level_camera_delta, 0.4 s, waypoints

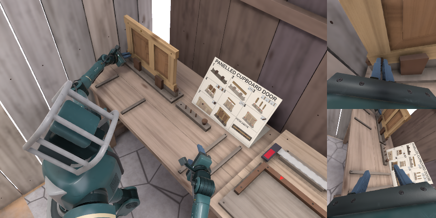R 136 945 577, -2 46 89, 45 -79 42, 67. L -220 1078 1407, 61 34 72, 57 45 -69, 7. Base. Camera 1170, 1 75 66, 100 -1 0

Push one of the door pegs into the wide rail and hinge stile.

R500500500500499500500 L507500506499498500493 B500500500
